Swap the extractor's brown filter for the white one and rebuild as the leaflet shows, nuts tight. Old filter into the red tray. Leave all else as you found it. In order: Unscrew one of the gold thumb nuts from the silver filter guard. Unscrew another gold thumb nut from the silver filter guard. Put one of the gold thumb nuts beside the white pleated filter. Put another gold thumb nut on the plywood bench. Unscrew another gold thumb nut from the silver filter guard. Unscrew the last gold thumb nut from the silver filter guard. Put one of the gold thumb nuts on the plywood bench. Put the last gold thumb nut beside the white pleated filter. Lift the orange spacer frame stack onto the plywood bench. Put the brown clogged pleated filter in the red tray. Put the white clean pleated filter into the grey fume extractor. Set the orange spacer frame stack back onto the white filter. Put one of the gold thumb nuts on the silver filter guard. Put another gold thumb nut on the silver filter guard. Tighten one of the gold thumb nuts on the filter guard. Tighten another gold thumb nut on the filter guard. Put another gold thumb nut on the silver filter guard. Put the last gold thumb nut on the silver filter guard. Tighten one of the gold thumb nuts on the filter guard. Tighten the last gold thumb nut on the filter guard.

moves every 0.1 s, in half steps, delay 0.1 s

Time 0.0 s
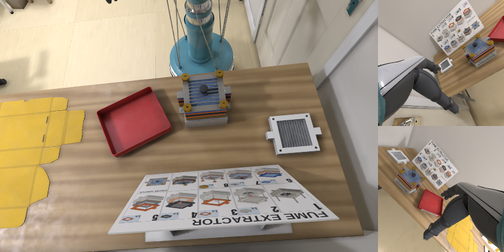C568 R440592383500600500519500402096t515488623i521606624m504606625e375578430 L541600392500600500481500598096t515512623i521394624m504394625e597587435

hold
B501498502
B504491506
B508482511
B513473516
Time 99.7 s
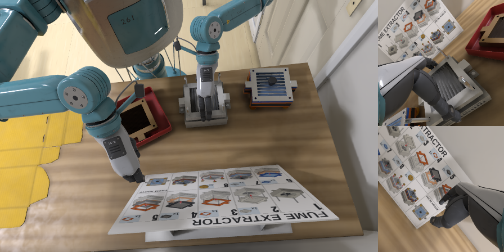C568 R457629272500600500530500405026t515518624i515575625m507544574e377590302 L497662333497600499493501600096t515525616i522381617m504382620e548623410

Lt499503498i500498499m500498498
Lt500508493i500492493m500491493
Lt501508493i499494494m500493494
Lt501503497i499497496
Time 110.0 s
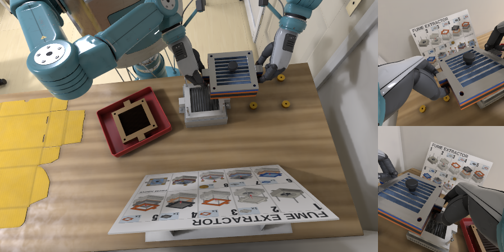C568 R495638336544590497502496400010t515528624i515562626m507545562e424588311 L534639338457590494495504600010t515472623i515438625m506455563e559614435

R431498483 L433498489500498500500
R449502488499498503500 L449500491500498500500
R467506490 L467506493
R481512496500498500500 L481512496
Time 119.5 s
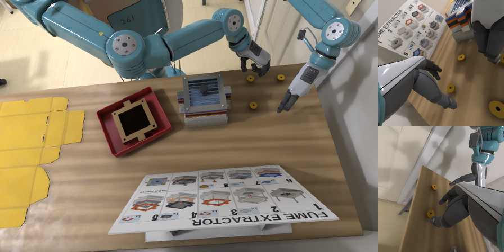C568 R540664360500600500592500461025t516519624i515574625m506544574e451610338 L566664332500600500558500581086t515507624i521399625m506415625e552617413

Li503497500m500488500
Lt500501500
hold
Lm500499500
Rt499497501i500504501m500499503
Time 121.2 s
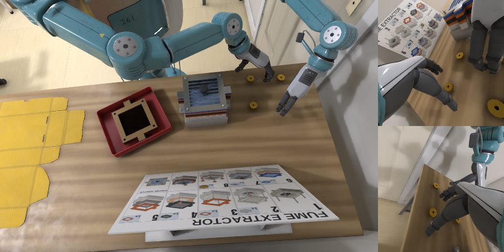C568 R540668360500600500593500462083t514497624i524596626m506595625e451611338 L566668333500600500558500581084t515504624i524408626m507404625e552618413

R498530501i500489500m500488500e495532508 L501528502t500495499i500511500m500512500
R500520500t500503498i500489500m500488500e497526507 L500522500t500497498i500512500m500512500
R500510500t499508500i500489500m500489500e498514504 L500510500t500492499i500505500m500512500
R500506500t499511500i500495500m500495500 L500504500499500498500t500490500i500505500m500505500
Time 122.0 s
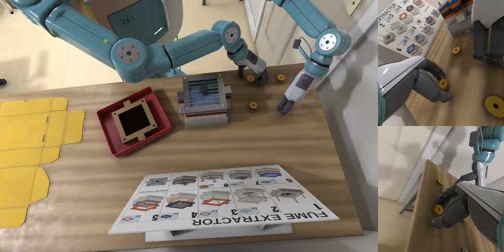C568 R539674360500600500592500462045t515515625i524576626m506575626e450617339 L567674333500600500558500581046t515486624i524426625m506425625e551621413

Rt500505500i500495500m500495500 Lt500495500i500504500m500505500
Ri500496500 Lt500496500i500504500m500504500
Rt500505500i500495500m500495500 Lt500495500i500505500m500505500
Rt500505500i500495500m500495500 Li500505500m500505500
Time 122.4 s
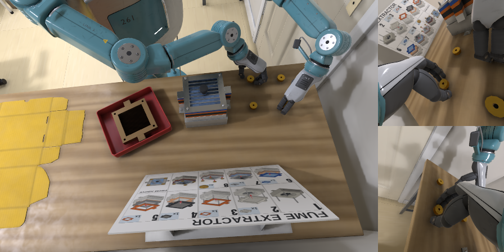C568 R539674360500600500592500462036t515519625i524571625m506570625e450617339 L567674333500600500558500581035t515480624i524431625m506430625e551621413

Rt500505500i500495500m500495500 Lt500496500i500504500m500505500
Rt500505500i500495500m500495500 Lt500496500i500505500m500505500
Rt500505500i500495500m500495500 Lt500496500i500505500m500505500
Rt500505500i500495500m500495500 Lt500496500i500505500m500505500
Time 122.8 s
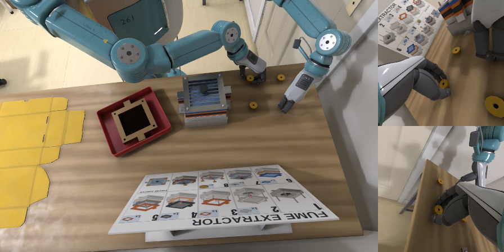C568 R539674360500600500592500462024t515525625i524564625m506564625e450617339 L567674333500600500558500581024t516475624i524436625m506436625e551621413

Rt500505500i500495500m500495500 Lt500495500i500505500m500505500
Rt500500499m500500499 Lt499500500i500505500m500500499
Rt500508498i500497499m500497498 Lt500494498i499502499m500503498
R500500500t501516496i499495498m500494497 Lt501486496i499504498m500506497
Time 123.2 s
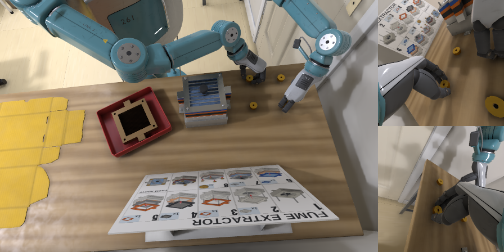C568 R539674360500600500592500462020t515526625i524560626m506562625e450617339 L567674333500600500558500581020t515475625i524441626m507439625e551621413

Lt502482495i498505497m499507497
Ri499494498m500493498 Lt502484496i499507497
R500492500 L498492501m499508497
R498474501m500492497 L497476499t501485496i499508498
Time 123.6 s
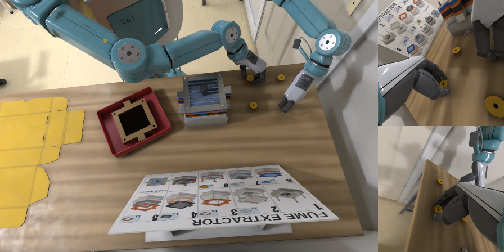C568 R539674360500600500592500462017t515529624i524561626m506562626e450617339 L567674333500600500558500581018t516472624i524440625m506439625e551621413

R494450499 L492456498t501484496
R489426498 L480438494500498500500e514474515
R480412494 L467428493500496500500m500509497
R466406491500498500500 L451426491501494502500t501483495i498508497
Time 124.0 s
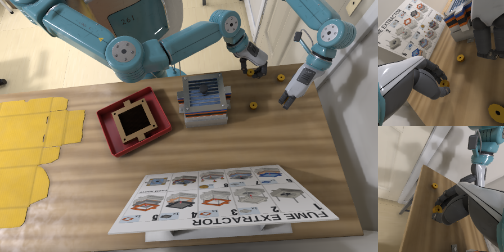C568 R538662360500600500592500462017t515529624i524561625m507562626e449613337 L564664332501600500558500582017t516472624i524440625m506439625e552618415

R451410487t502515496i498493498e473438451 L439430487501494502500
R437418484500496500500t502516495i498492497m499491496e461436444 L430436484500494500500m500509496
R424428482t502518495i498491497m499490496e450440442 L424442482498492501500
R416442481501496502500t502519494e441454443 L420448483498492501500
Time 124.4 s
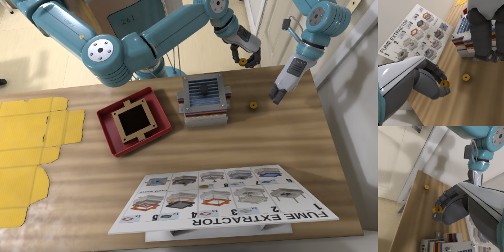C568 R527644357501600500593499464017t516529624i524560625m506561625e444601327 L551650329501600500554500584017t516472624i524440625m506439625e555613417

R409454478499496503500e432468444 L417454482501492502500
R404464477499496503500 L414460482501492502500
R400476474501496502500 L411466481500492500500
R397486474501496502500 L410472482498492501500
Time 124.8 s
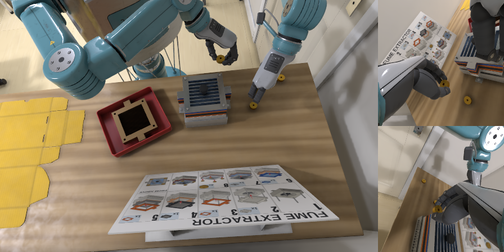C568 R508635352500600499594499467017t516529624i524560625m506561626e430594315 L533641325500600500549500587017t516472624i524440625m506439625e554610414

R400498474501496502500 L414478482499492503500
R404510477501496502500 L420490483501492502500
R420522480501496502500 L434500486500494500500e487492473
R446530487 L454512492500496500500
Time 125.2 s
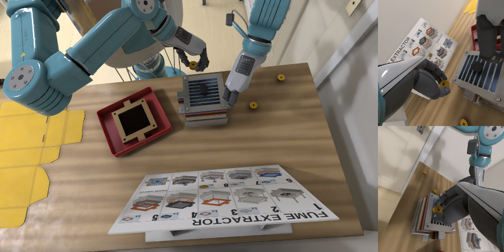C568 R488635347501600500595499469017t516529624i524561625m506561626e412594306 L516637322500600500544500590017t516472624i524440625m507439625e551609408

R472532494 L475520495
R492526498 L492522498
R499518498 L497516499
hold
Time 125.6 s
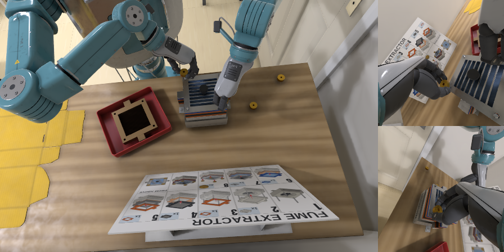C568 R483641346500600500595500470017t516529624i524561625m506561626e405597303 L511641321500600500542500591017t516472624i524440625m507439625e550609406

hold
hold
R501502502 L502502499
R501506502t501518495 L501504497500498500500
R503510501 L498508497
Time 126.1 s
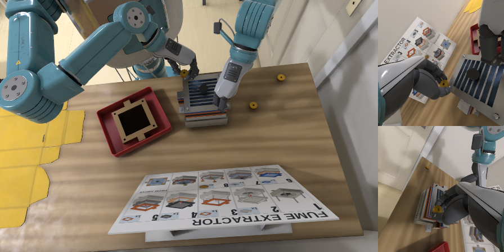C568 R483642346500600500595500470017t516529624i524561625m506561626e405598303 L511641321500600500542500591017t516472624i524440625m507439625e550610406

R502512499 L499508498
R500512500 L500510500
R500512500 L500510500
R498510501 L500510500
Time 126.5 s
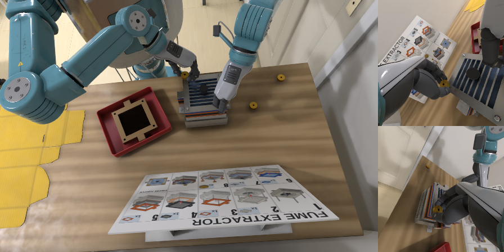C568 R483644346500600500595500470017t516529624i524560625m506561626e405600303 L511643320500600500542500591017t516472624i524440625m506439625e550611406

L500508500
L500506500
R499500503 L498504501
hold
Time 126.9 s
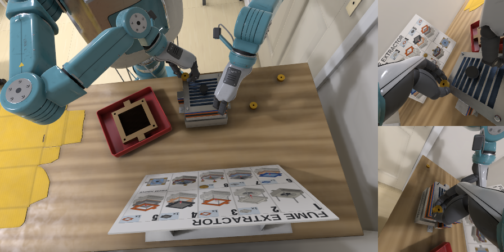C568 R483645346500600500595500470017t516529624i524560625m506561626e405600303 L511645320500600500542500591017t516472624i524441625m506440625e550612406

hold
Rt500511497i499495498m500494497 Lt501489498i499505499m500505498
Rt500502500i500499500m500499500 Lt500498500i500501500m500501500
Rt500499500i500501500m500501500 Lt500501500i500499500m500499500
Rt500499500i500501500m500501500 Lt500501500i500498500m500499500
Rt500498500i500502500m500502500 Lt500501500i500498500m500498500
Rt500498500i500502500m500502500 Lt500502500i500497500m500498500
Rt500493500i500508500m500508500 Lt500506500i500492500m500491500
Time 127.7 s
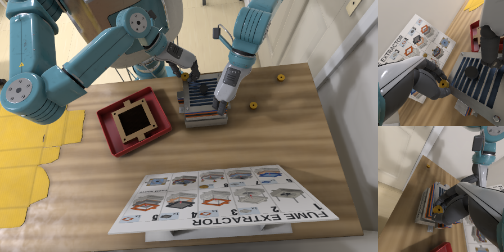C568 R483645346500600500595500470022t515527625i524563626m506565626e405600303 L511645320500600500542500591022t515474625i524438625m507437626e550612406

Rt500496500m500507499 Lt500505500i500492500m500492500
Rm500504499 Lt500501500m500495500
hold
hold
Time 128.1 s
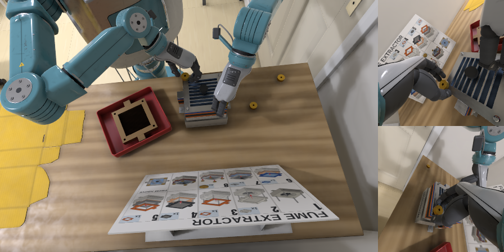C568 R483645346500600500595500470033t515522625i524571626m506571625e405600303 L511645320500600500542500591034t515478625i524430625m507429626e550612406

hold
R506500498 L504500507
R523500495 L509498525
R533498500 L503498538
R533498517 L481500541
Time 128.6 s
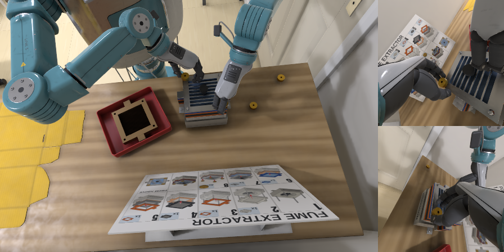C568 R485645346500600500595500470037t515519625i524571626m506571625e406600304 L512645323500600500542500591035t515477625i524429626m507426626e551612408

R514498532t501507499 L464502521m500506498
R470500541t502511499 L469502470m500511497
R438502526t501507499 L485500433m500509498
R444502484t500501500 L510502441m500502500
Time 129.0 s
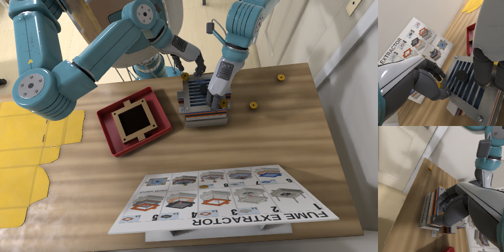C568 R484645352500600500595500470032t515523624i524571626m506571625e411600305 L507645322499600500542500591033t515477625i524429625m507430625e550612408

R467500452 L530500466m500499501
R472502435m498493499 L542500473
R486504442m498487498 L544502483t492494499
R532504460t500499500i497490499m499490498 L544500524t492489498m500499500e525496539
